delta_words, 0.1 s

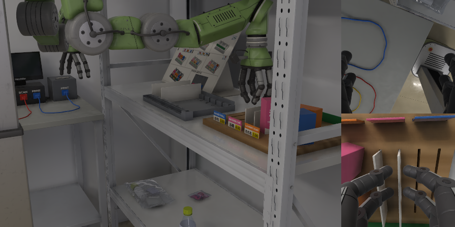R 248 267 1124, 2 100 -4, -47 5 88, 14, tips 18 -15 147, 18 15 146, -18 15 147, -18 -15 146. L -414 278 1660, 0 100 0, 72 0 -69, 126, tips 18 74 147, 18 -74 147, -18 -74 147, -18 74 147. Base. Camera 359, 0 27 96, 100 1 0

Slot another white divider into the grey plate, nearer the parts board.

R down 4 open 1i500500500m500500500r500500500 L right 0 B500500500
